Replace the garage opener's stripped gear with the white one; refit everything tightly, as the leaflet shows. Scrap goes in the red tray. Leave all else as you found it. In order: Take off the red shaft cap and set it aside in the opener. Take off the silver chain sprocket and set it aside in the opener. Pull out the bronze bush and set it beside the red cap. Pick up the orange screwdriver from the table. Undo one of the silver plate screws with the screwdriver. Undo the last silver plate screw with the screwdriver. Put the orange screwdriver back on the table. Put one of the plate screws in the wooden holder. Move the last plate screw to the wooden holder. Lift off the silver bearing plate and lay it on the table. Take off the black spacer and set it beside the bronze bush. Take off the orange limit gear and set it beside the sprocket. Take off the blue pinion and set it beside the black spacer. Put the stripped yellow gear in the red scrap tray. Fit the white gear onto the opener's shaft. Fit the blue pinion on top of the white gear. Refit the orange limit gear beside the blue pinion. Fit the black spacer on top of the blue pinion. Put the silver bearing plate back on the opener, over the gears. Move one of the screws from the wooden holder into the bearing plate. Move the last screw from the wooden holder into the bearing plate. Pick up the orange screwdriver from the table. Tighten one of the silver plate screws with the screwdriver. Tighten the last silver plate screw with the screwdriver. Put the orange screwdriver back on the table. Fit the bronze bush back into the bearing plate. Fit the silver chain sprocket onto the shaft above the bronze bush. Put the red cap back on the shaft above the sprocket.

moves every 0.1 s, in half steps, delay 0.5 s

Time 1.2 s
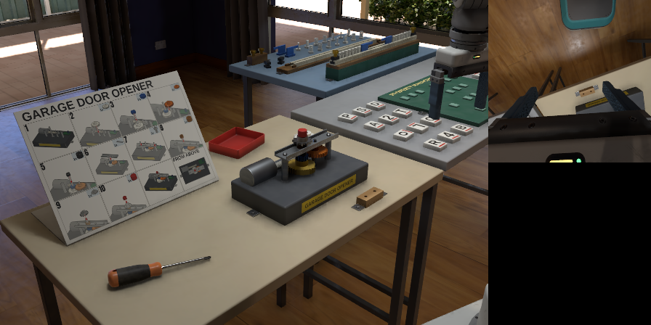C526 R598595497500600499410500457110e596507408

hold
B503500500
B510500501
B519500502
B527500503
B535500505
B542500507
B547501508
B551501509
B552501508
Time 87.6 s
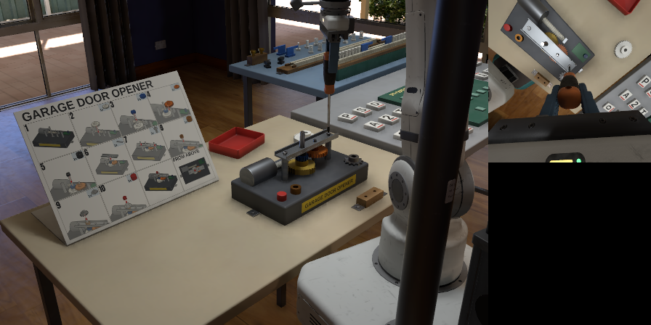C526 R545589558499600500517500599031e565509469

R500500500500502500500
R500506500500516500500
R500512500500520500500
R500510500500474500500
R500508500500418500500
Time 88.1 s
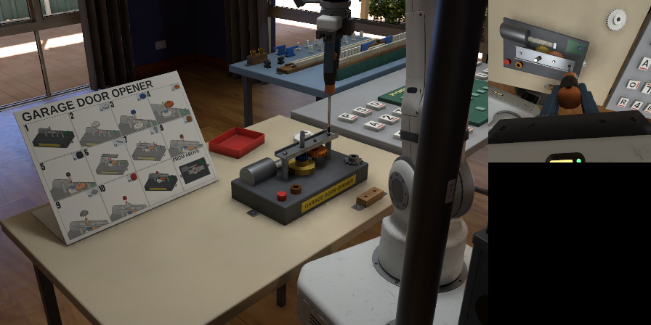C526 R545589558500600500546500589031e565509469

R500508500500392500500
R499508497501386498500
R499508497501386498500
R500508500501386498500
R502508501500384500500
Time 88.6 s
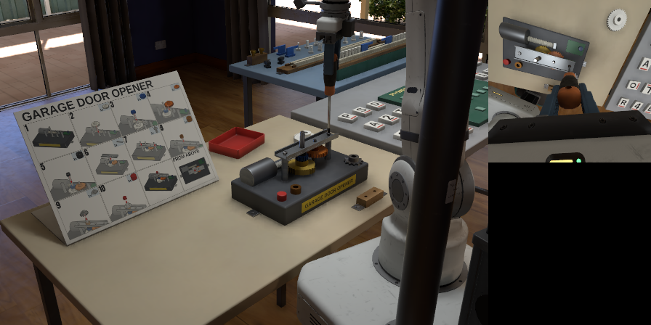C526 R545590558500600500528500596031e565509469

R502508501501384498500
R500508500501384498500
R500508500501386498500
R502508501501386498500
R502508501501384498500
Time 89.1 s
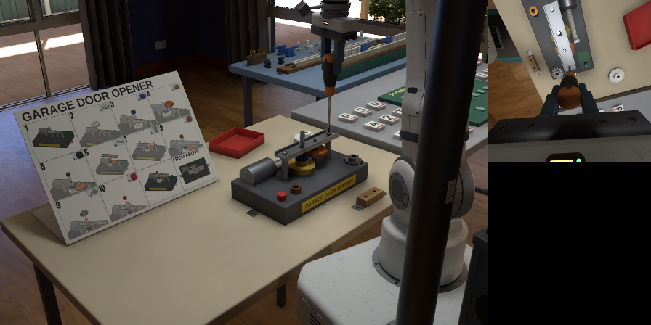C526 R545590557500600500431500573031e565509469

R502508501501384498500
R502508501501386498500
R501508503500386500500
R501508503500384500500
R501508503501384498500
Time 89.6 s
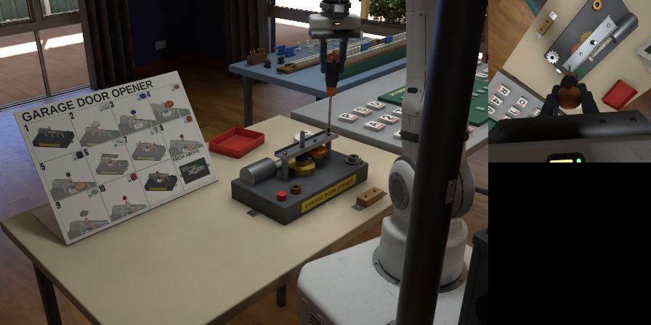C526 R545590557500600500403500477031e565509469

R499508502501386498500
R499506502501386498500
R501506503500384500500
R501506503500384500500
R499506502500386500500
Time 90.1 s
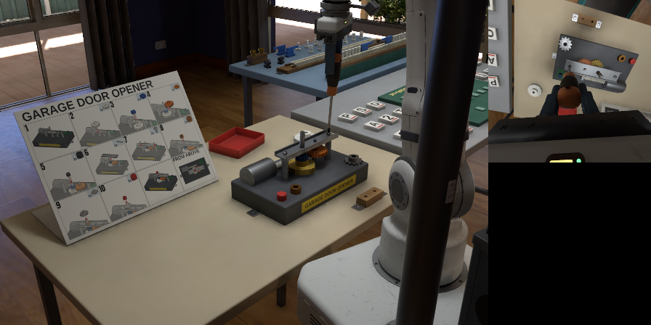C526 R545590557500600500471500404031e565509469

R499506502501386498500
R499506502501392498500
R500506500500430500500
hold
hold
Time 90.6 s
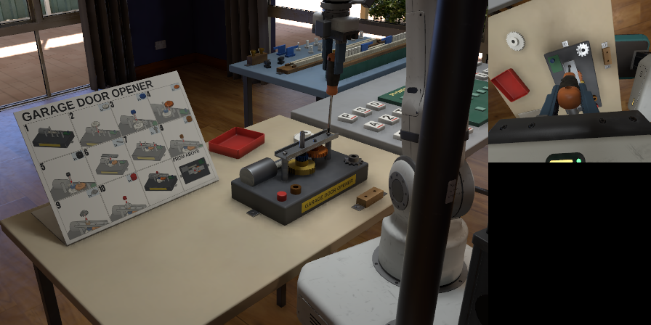C526 R545590558500600500568500427031e565509469

hold
R500500500500484500500
R500494500500478500500
R500492500500524500500
R500494500499580502500
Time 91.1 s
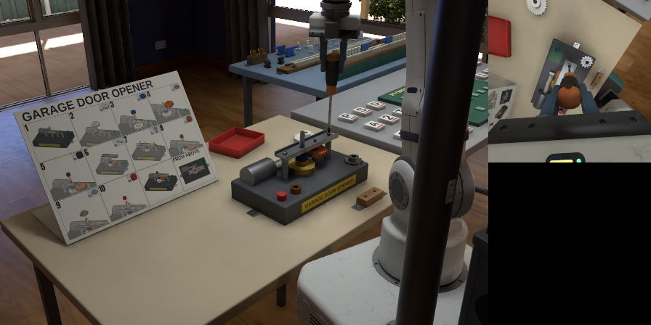C526 R545590558500600500595500470031e565509469

R501498498499608502500
R503500499500612500500
R501498498500612500500
R499498497499612502500
R501500498499614502500
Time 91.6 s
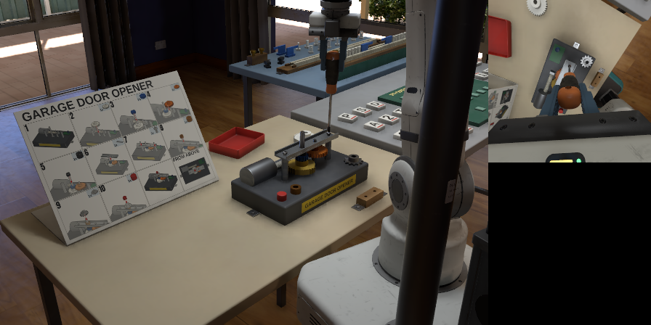C526 R545589558500600500588500453031e565509469

R501500498497614501500
R498500499498612499500
R498500499500612500500
R499498497500614500500
R499498497499614502500
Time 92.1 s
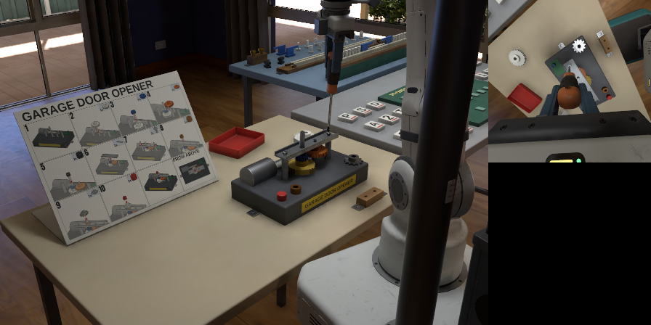C526 R546589557500600500504500400031e566509468

R498500499499614502500
R498500499499614502500
R500498500499612502500
R499498502500612500500
R499500502500614500500
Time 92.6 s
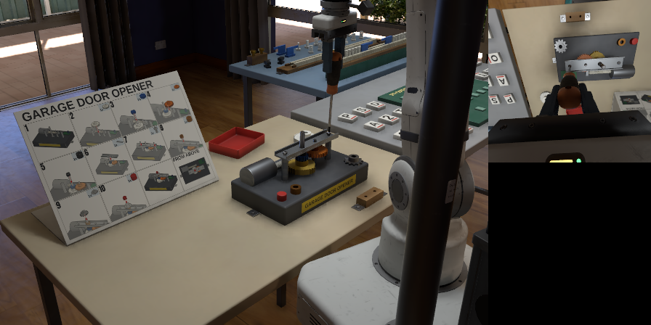C526 R545589557500600500415500447031e566509468

R497500501499614502500
R497500501499614502500
R499500502500614500500
R499500502500612500500
R500500500499608502500
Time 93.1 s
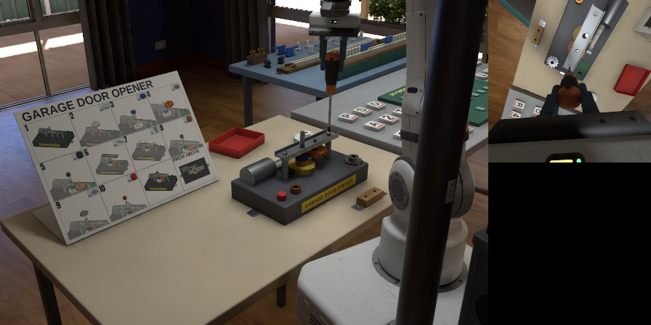C526 R545589557500600500412500547031e565509469

R502506501499582502500
R502512501500544500500
R500510500501478498500
R498508499501420498500
R500508500501392498500
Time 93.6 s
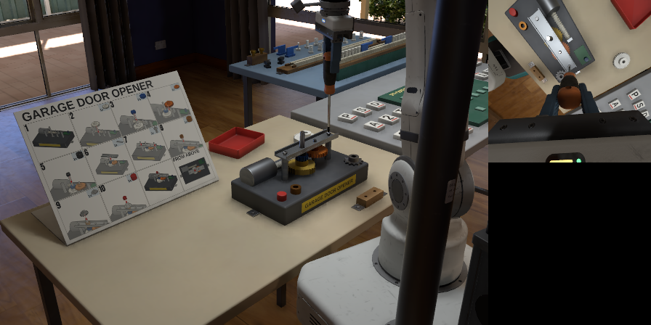C526 R545589557500600500495500600031e565509469

R501508498500384500500
R501508498500384500500
R501508498501384498500
R500508500501384498500
R502508501501384498500
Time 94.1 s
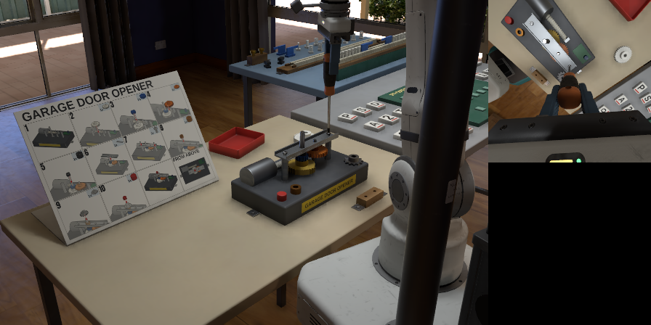C526 R545590557500600500467500595031e565509469

R502508501501384498500
R502508501501384498500
R502508501501384498500
R502508501501384498500
R502508501501384498500
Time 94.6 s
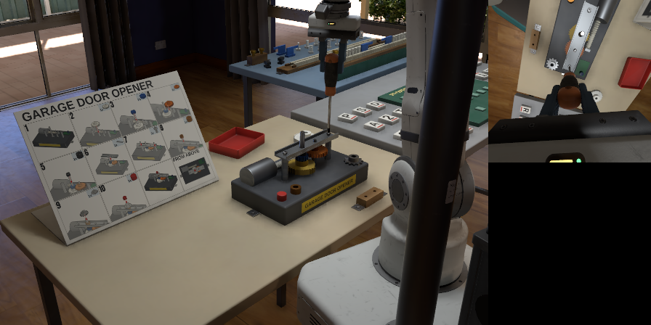C526 R545590557500600500402500519031e565509469

R501508503501384498500
R501508503501384498500
R501508503501384498500
R501508503500384500500
R501508503500384500500
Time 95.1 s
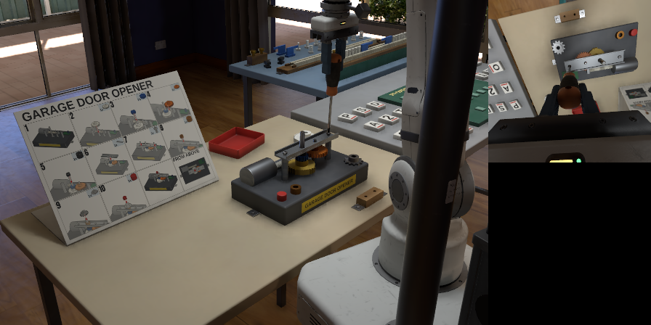C526 R545590557500600500435500424031e566509469

R500508504501384498500
R499508502501384498500
R499508502501384498500
R499508502500392500500
R499508502500430500500
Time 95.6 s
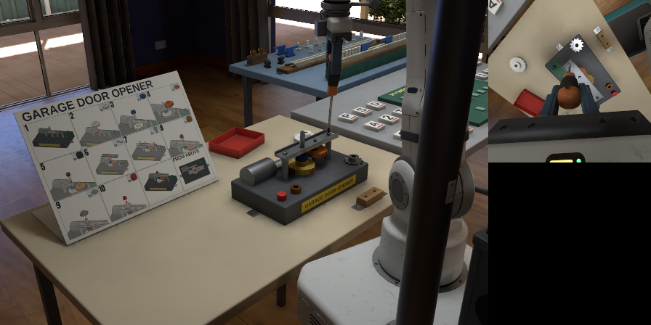C526 R546590557500600500533500406031e565509469

R499508502500472500500
hold
hold
R500494500
R497482496500502500500
